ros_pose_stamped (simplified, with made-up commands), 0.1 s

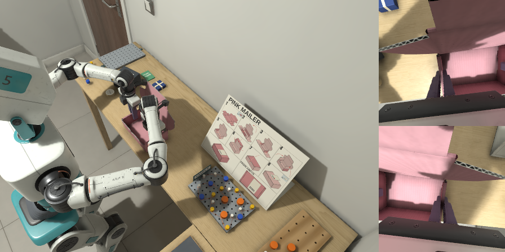R 493 -116 42, 1 -3 -100, -2 -100 3, 8. L 497 83 41, 0 0 -100, -2 -100 0, 9. Base. Camera 123 -796 1125, 40 47 -79, 76 -65 0
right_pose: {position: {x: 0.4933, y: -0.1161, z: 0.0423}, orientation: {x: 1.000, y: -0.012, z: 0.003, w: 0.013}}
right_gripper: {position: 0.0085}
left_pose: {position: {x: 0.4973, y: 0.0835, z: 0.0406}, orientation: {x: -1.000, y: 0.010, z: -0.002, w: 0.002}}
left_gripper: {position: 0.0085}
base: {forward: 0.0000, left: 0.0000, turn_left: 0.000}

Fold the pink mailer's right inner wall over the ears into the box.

right_pose: {position: {x: 0.4929, y: -0.1154, z: 0.0425}, orientation: {x: 1.000, y: -0.011, z: 0.002, w: 0.017}}
right_gripper: {position: 0.0060}
left_pose: {position: {x: 0.4970, y: 0.0824, z: 0.0405}, orientation: {x: -1.000, y: 0.010, z: -0.001, w: 0.008}}
left_gripper: {position: 0.0053}
